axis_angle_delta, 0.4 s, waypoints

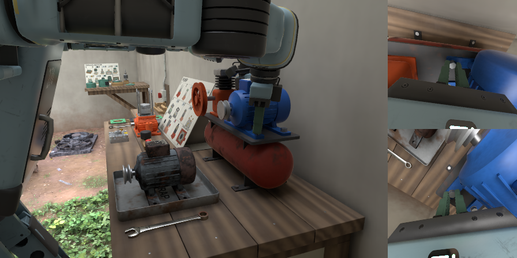R 570 -99 192, 0 15 -99, 62 77 12, 14. L 655 72 192, 0 -16 -99, -9 -98 16, 14. Base. Camera 185 -695 378, 32 91 -26, 94 -34 -2

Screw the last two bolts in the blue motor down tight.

right position: 0.0 -0.1 -0.1; rotation: 0.01 0.15 -0.99 52.2; gripper: 0.0
left position: 0.1 -0.1 0.0; rotation: -0.01 -0.17 -0.99 51.7; gripper: 0.0
base: 0.0 0.0 0.0
